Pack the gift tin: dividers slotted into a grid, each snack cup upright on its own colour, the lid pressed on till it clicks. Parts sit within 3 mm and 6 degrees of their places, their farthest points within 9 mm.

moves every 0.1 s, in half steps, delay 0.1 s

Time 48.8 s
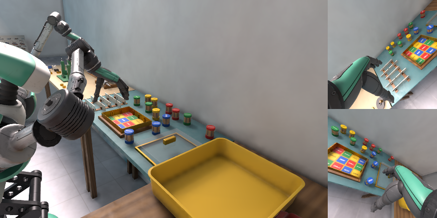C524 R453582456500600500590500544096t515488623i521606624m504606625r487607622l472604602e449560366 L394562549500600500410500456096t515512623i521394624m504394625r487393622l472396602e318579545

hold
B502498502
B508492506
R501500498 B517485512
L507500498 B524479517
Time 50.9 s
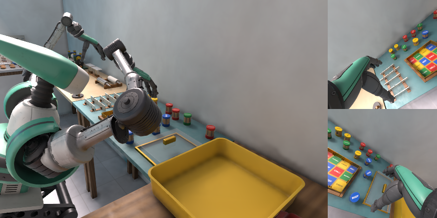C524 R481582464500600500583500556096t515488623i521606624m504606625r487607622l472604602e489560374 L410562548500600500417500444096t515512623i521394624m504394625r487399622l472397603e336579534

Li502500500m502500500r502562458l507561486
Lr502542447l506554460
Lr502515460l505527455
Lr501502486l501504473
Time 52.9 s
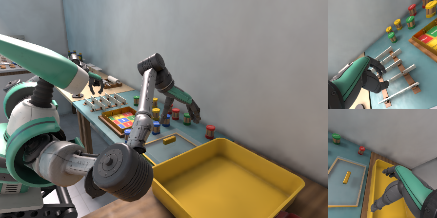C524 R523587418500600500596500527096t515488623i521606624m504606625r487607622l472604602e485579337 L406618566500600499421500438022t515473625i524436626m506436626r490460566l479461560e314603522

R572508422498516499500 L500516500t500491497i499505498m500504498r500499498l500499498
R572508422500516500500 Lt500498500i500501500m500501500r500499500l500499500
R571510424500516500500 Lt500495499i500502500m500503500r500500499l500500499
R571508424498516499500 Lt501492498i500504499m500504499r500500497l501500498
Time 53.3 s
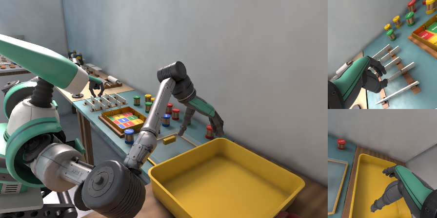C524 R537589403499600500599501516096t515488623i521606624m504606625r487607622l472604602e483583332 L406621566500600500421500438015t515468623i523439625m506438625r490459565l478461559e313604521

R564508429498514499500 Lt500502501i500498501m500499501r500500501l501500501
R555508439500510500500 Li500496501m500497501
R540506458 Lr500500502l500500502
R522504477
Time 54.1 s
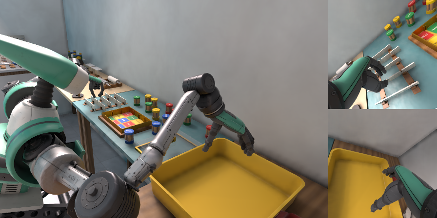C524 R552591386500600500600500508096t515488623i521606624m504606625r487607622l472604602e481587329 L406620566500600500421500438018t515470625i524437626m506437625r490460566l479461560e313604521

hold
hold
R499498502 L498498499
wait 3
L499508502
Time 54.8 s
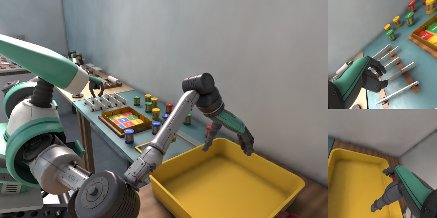C524 R552591387500600500600500508096t515488623i521606624m504606625r487607622l472604602e481587329 L406620566500600500421500438018t515470625i524437626m506437625r490460566l479461560e313604521

L499520502
L499532502
L499538502t500496500i500504500m500503500
L497534500t500494500i500506500m500505500
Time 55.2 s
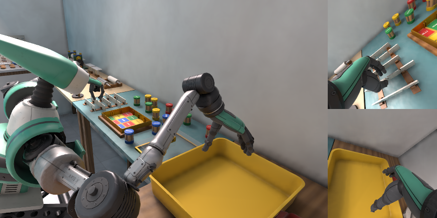C524 R552591387500600500600500508096t515488623i521606624m504606625r487607622l472604602e481587329 L405627566500600500421500438017t515469625i524437626m506437625r490460566l479461560e312604519

R498500499 L498522499t500494500i500506500m500505500
L500510500t500495500i500506500m500505500
Lt500495500i500506500m500505500
Lt500495500i500507500m500505500
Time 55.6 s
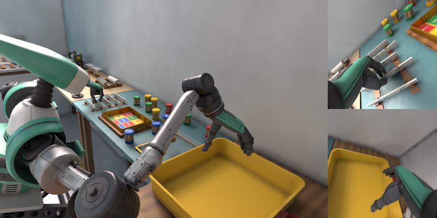C524 R552591386500600500600500508096t515488623i521606624m504606625r487607622l472604602e481587329 L405630566500600500421500438003t515462625i524445626m506444626r490460566l479461560e311604519

Lt500495500m500505500
Lt500496498i499503498m500501499
Lt501492497i498505498m500502498r500500498l500500498
L498498499t501487495i498506497m500504497r500500497
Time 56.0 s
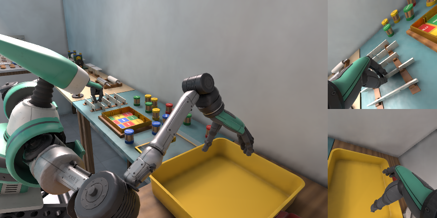C524 R552591386500600500600500508096t515488623i521606624m504606625r487607622l472604602e481587329 L405630566500600500421500438000t515461625i524447626m506446625r490460565l479461559e311604519

L498488499t501488495l501500497
L500474500t501488496i498508497m500505498r500500497
L503450497t501489496r500500497l501499497
L510432490
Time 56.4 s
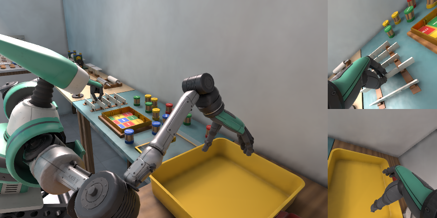C524 R552591386500600500600500508096t515488623i521606624m504606625r487607622l472604602e481587329 L405626566500600500421500438000t515460624i524447626m507446625r490460562l479461556e311604519

L533432473r500500497l500500498
L554444454l500500498
L570466441r500499497l500500498
L579484433
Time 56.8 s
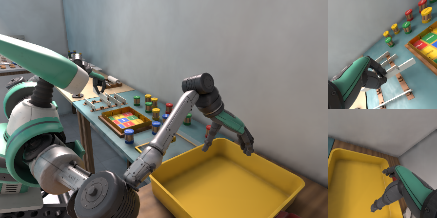C524 R552591386500600500600500508096t515488623i521606624m504606625r487607622l472604602e481587329 L416612557500600500421500438000t515460624i523447626m507446625r491460559l479460553e320598527

L582494433i499507497l500499498
L580498431r499499498
L581500430501500498500
Re499500502 L581500430e574462530
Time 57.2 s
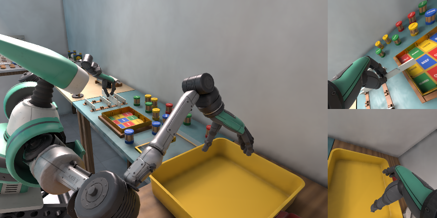C524 R552591386500600500600500508096t515488623i521606624m504606625r487607622l472604602e481587329 L434612542500600500421500438000t515460624i524447626m507446625r490458556l478459551e333592535

L580498431m499506497r500498499l500499499e579458524
Re498496499 L580496431e585456516
L580502431
L580506434
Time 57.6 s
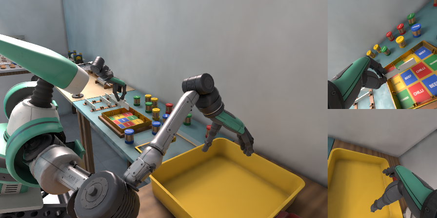C524 R552591387500600500600500508096t515488623i521606624m504606625r487607622l472604602e480587329 L451612526500600500421500438000t515460624i524447626m506446625r490457556l478458550e352582539

L570518441
L555528452
L530530473
L510526490
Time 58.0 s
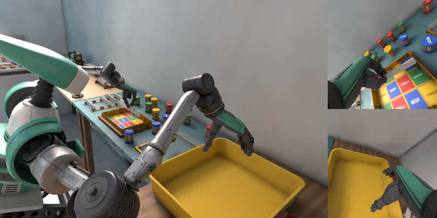C524 R552591386500600500600500508096t515488623i521606624m504606625r487607622l472604602e480587329 L463618516499600500421499438000t515460624i524447626m506446625r490457555l478458550e367580540

L501514498
hold
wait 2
L497500500
Lt503489496
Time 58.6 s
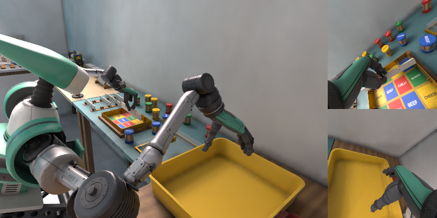C524 R552591386500600500600500508096t515488623i521606624m504606625r487607622l472604602e480587329 L463619516500600500421500438000t515460624i524447626m506446625r490457555l478458550e367581540

hold
hold
L500502500504498498500
L500506500507496495500e501496498
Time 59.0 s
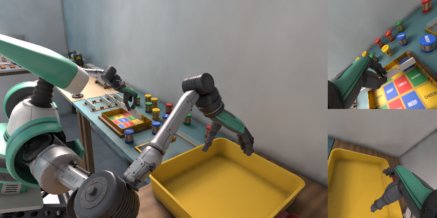C524 R552591386500600500600500508096t515488623i521606624m504606625r487607622l472604602e480587329 L463620516500600500421500438000t516460624i524447626m506446625r490457555l478458550e367581540

L498508499507494495500
L498506499507494495500
L498512499
L500514500
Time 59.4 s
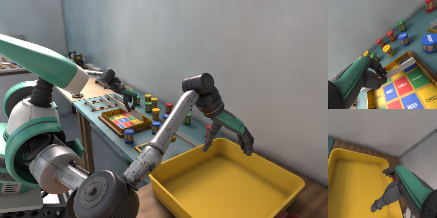C524 R552591386500600500600500508096t515488623i521606624m504606625r487607622l472604602e480587328 L463621516503600505424506435000t516460624i524447626m506446625r490457555l478458550e367581540

L499518502
L497524500
L498528499
L501528498
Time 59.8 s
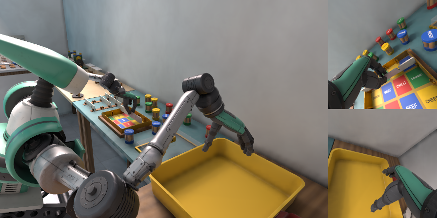C524 R552591386500600500600500508096t515488623i521606624m504606625r487607622l472604602e480587328 L463626516503600505424506435000t516460624i524447626m506446625r490457555l478458550e367583540

L500522500
L500516500
L500508500
hold
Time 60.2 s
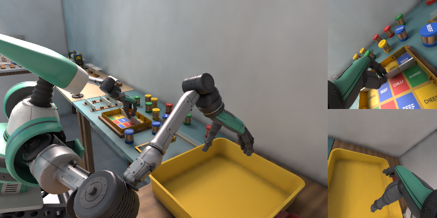C524 R552591386500600500600500508096t515488623i521606624m504606625r487607622l472604602e480587328 L463631516503600505424506435000t515460624i524447626m506446625r490457555l478458550e367584541

hold
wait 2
Lt501494499i499504499m500503499
Lt500499500i500501500m500501500
Lt500501500i500499500m500499500
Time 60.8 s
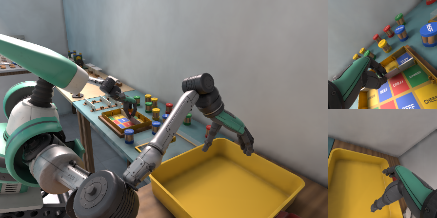C524 R552591386500600500600500508096t515488623i521606624m504606625r487607622l472604602e480587328 L463631516504600505424506435000t515461625i524447626m506446625r490457555l478458550e367584541

Lt500502500i500498500m500498500
Li500497500m500497500
Lt500502500i500497500m500497500
Lt500503500i500497500m500497500
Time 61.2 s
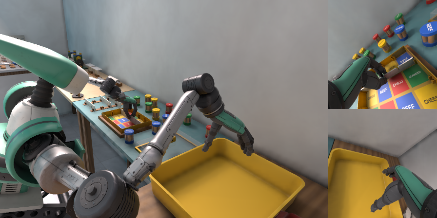C524 R552591386500600500600500508096t515488623i521606624m504606625r487607622l472604602e480587328 L463631516503600505424506435004t515463625i524444626m506443625r490457555l478458550e367584541

Li500496500r500501502l500501501
Lr500502506l501502505
Li499499500m500499500r500502504l500502504
L500494500r500502507l501502506
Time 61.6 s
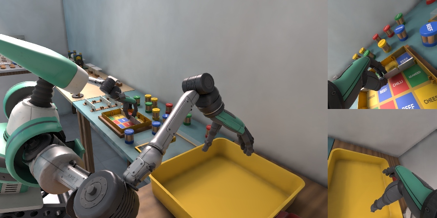C524 R552591386500600500600500508096t515488623i521606624m504606625r487607622l472604602e480587328 L463631516503600505424506435009t515465624i524440626m506441625r490459560l478460554e367584541

L498482499e500486497
L498462499r500501505l501500504
L500438500r500500502l500500502
L495428509t500505500i500496500m500496500
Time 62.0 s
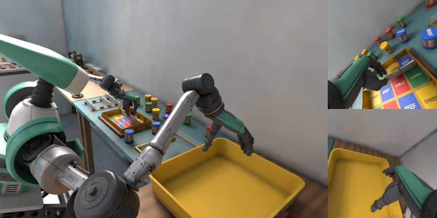C524 R552591386500600500600500508096t515488623i521606624m504606625r487607622l472604602e480587329 L463623516503600505424506435009t515465624i523441626m506441625r490460565l479461559e367581540

L485432521l500500501
L471448544
L458466569499500502500
L449482587497502503500e424518497
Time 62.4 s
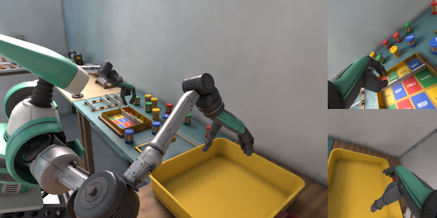C524 R552591386500600500600500508096t515488623i521606624m504606625r487607622l472604602e480587329 L458612525503600505424505435018t515470624i523437626m507437625r490460566l479461560e359581540

R499498502 L446494590
L446498590499502502500
L445500592497502503500
L446500593
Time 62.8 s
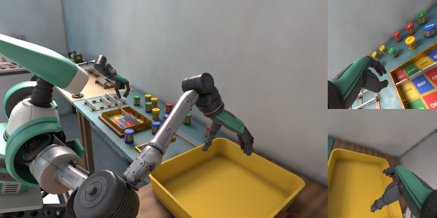C524 R552591387500600500600500508096t515488623i521606624m504606625r487607622l472604602e480587329 L446611546502600503423503437018t515470624i523437626m507437625r490460566l479461560e344587538

L446500590497502500500
L446502590496502502500
L445502592
L446504590499502502500
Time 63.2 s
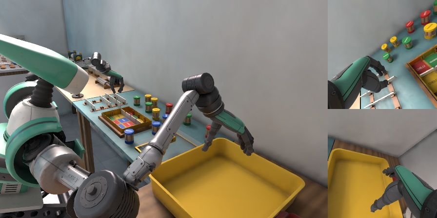C524 R551591387500600500600500508096t515488623i521606624m504606625r487607622l472604602e480587329 L436611563501600501422501438018t515470624i523437626m507437625r490460566l479461560e337590536

L450512586499502502500
L458526569
L474542544
L486546520
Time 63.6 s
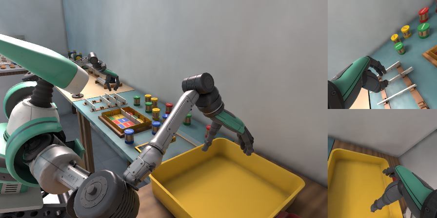C524 R552591387500600500600500508096t515488623i521606624m504606625r487607622l472604602e480587329 L426615580500600500421500438018t515470624i523437626m507437625r490460566l479461560e333593535

L495536506
L500522500
hold
hold
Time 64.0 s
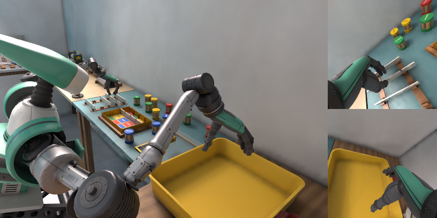C524 R552591387500600500600500508096t515488623i521606624m504606625r487607622l472604602e480587329 L426622582500600500421500438018t515470624i523437626m507437625r490460566l479461560e330594534

L498498499
hold
hold
hold
L500508500
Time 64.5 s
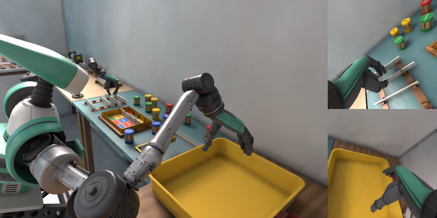C524 R552591387500600500600500508096t515488623i521606624m504606625r487607622l472604602e480587329 L425622582500600500421500438018t515470624i523437626m507437625r490460566l479461560e330594534

L500516503
L500526503
L499532502t500497500i500504500m500503500
L498530499t500494500i500506500m500505500
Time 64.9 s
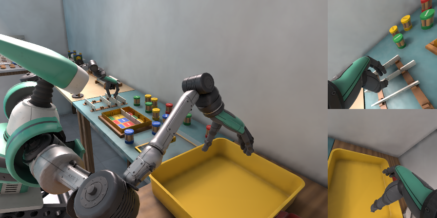C524 R552591387500600500600500508096t515488623i521606624m504606625r487607622l472604602e480587329 L425627582500600500421500438017t515470624i523438626m507437625r490460566l479461560e330595533

L500520500i500507500m500505500
Lt500495500i500507500m500506500
Lt500495500i500507500m500506500
Lt500495500m500506500
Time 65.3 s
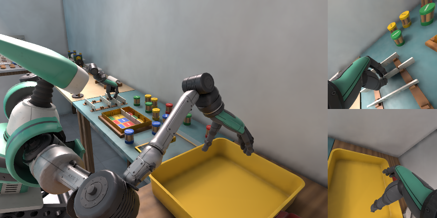C524 R552591387500600500600500508096t515488623i521606624m504606625r487607622l472604602e480587329 L426630582500600500421500438003t515463625i524446626m507444626r490460566l479461560e329595533

Lt500495500i500504499m500505500
Lt500497499i499505498m500501499
Lt501492497i499506498m499502498r500500498l500500498
Lt501488495i498508497m499504497r500500497l501500497
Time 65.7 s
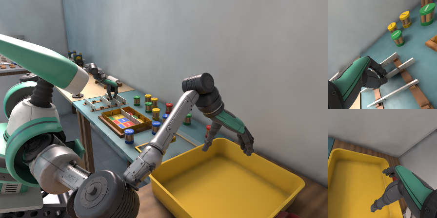C524 R552591387500600500600500508096t515488623i521606624m504606625r487607622l472604602e480587329 L426630582500600500421500438000t515462625i524448626m506447625r490460565l479461559e329595533

L498488499
L498472499t501488496i498509497m500505498r500500497l501499497
L501448496r500500497
L506430484l500500498
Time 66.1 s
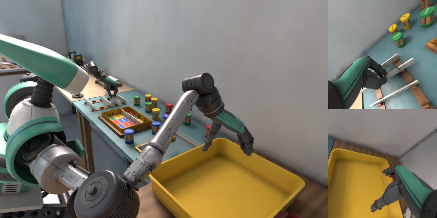C524 R552591387500600500600500508096t515488623i521606624m504606625r487607622l472604602e480587329 L426624582500600500422500438000t515461624i525449626m506447625r490460561l479460555e330595533

L516432456i497507497r500500497l500500498
L527446429
L533468410i498506498r500499497l500499498
L538486401
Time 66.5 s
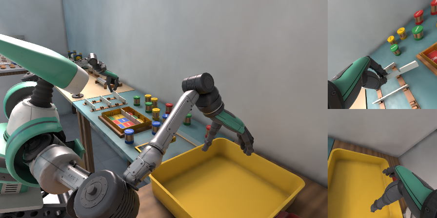C524 R552591387500600500600500508096t515488623i521606624m504606625r487607622l472604602e480587329 L431613568500600500421501438000t514461624i524449626m507447625r490460558l479460553e332593535

L539496397
L537498398t502488496m499506497r499499499l500499498
L537500398
L539498400e540480515
